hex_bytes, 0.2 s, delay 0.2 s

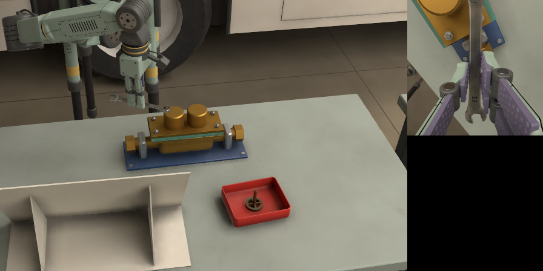R -143 932 1240, 0 100 -1, -30 -1 -95, 13. Base. Camera 1130, 2 65 76, 100 -3 0

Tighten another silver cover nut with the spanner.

7F772080B7F18093E8FFF800800800
